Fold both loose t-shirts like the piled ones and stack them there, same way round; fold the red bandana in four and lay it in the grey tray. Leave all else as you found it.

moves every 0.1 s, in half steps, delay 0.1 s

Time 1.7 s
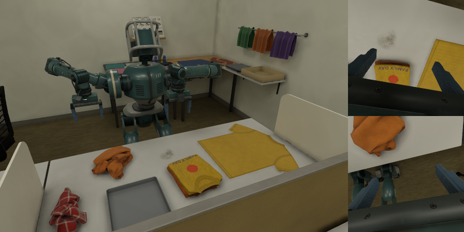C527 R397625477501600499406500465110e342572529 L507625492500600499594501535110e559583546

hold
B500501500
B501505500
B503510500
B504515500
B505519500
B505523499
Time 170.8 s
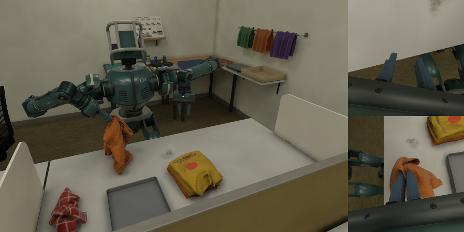C527 R432612457563572530544500410006e339605472 L516634509500600500401500513036e562580568

R527446516506500489500e516484491
R530444517505500487500e517484490
R529446516507500486500e515484494
R529446516507500486500
R530444517507500486500
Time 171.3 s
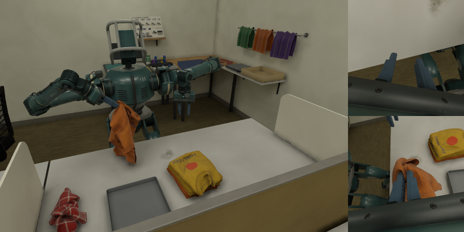C527 R439597461570563534544500410006e343601470 L516634509500600500401500513036e562580568

R530446517507500486500
R525456513506500489500
R517466510503500492500
R510482507
hold
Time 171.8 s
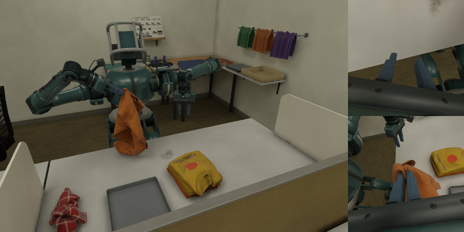C527 R446584465576554537544500410006e348599467 L516634509500600500401500513036e562580568

R502500499502500499500
hold
R500500500
hold
hold
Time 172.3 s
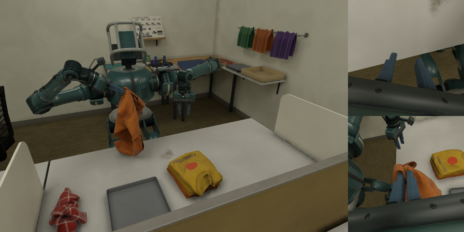C527 R447583465576553538544500410006e349599467 L516634509500600500401500513036e562580568

hold
hold
hold
hold
hold
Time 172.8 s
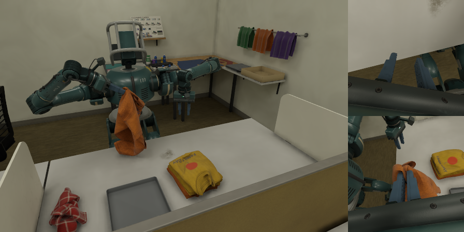C527 R447584465576553538544500410006e349599467 L516634509500600500401500513036e562580568

hold
hold
hold
hold
hold
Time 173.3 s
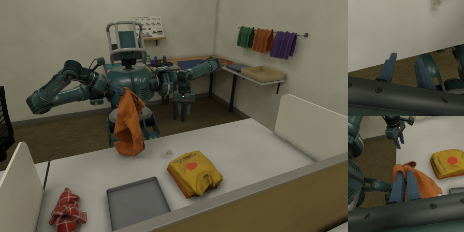C527 R447584465576553538544500410006e349599467 L516634509500600500401500513036e562580568

hold
hold
hold
R502498499500506500500 L501496497496504502500
R505496496500512500500 L499492494492506506503
R506496495501516502500 L498486490487510510500
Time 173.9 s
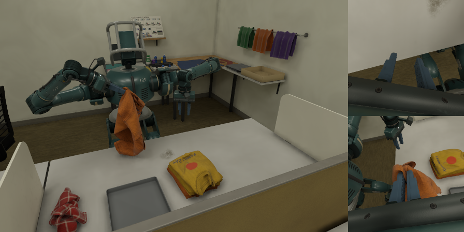C527 R447583465577553535542500409006e348599467 L516633508499600498401500515036e562581568

R508494492501520502500 L499482487485512511500
R508494492499524503500 L501482487483514512500
R508494492499526503500 L499480487483514512500
R508492492501524502500 L499482487483514512500
R508492492500524500500e489480509 L499480487483514512503
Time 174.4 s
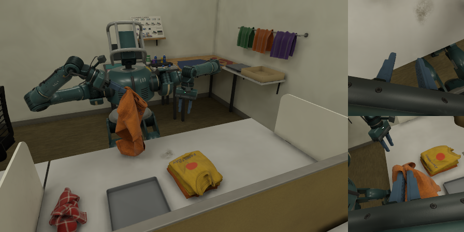C527 R449582463582555519523501403006e346596469 L516628505488598485404493527039e564585574

R508494492500524500500 L499480487483514512500
R508494492501524502500 L500480489483514512500
R508494492501522502500 L499482487483514512500
R508494492499522503500 L499480487482514513503
R508494492499524503500 L499480487482514514500
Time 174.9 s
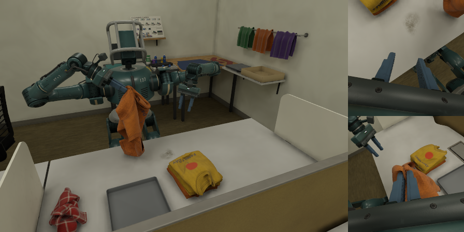C527 R451580461583555502501502400006e344592471 L516623502475593472410488541045e565589580

R507494490501524502500 L500480489484514514500
R505492491501524502500 L500480489483514512500
R505494491501524502500 L497480488483514512503
R506494493500524500500 L497480488483514512500
R506494493500524500500 L500478489483514512500
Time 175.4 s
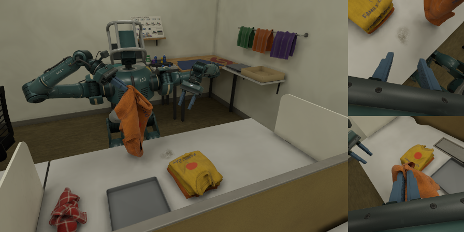C527 R453579459581557486481502402006e345587472 L515618499462585463417485553048e565594585

R505492491499524503500e507472506 L500478489483514512500
R505492491499524503500e510470507 L500478489483514512503
R506494493501524502500 L498478490483514512500
R504494494501524502500 L498480490483514512500
R503492492499522503500 L498480490483514512500
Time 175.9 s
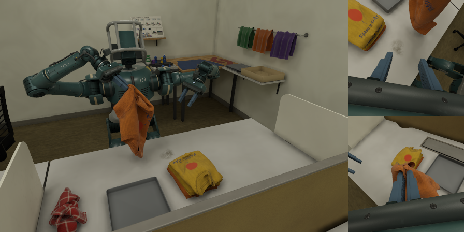C527 R454577457575558469460502408006e347580473 L515612496448574457426486566051e566596587

R505494491499524503500 L500478489484514514503
R505492491501524502500 L500478489484514514500
R504492494501524502500 L500478491482514513500
R503494492501524502500 L499478492482514513500
R504494494500524500500 L499478492483514512503
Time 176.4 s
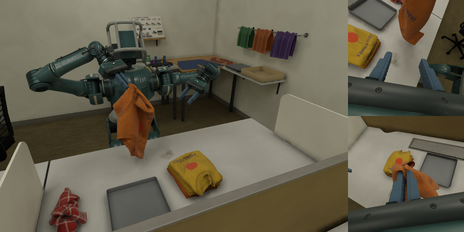C527 R455575455564560453440502420006e352574474 L515606493433559454438490578054e566598588

R504492494498524501500 L499478492483514512500
R501492493499524503500 L500476491483514512500
R502492495501522502500e524470509 L500476491483514512500
R504494494501522502500e523470512 L499478492483512512500
R502494495501520502500 L498482495487510510500
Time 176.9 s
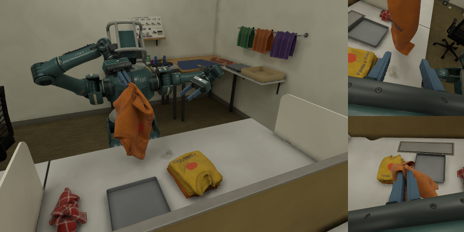C527 R456573453552561440424501435006e358567475 L515600491422544456450497586057e566599586

R501496497498516501500 L500486496491508509503
hold
R500500500500502500500 L500498500498502501500
hold
hold
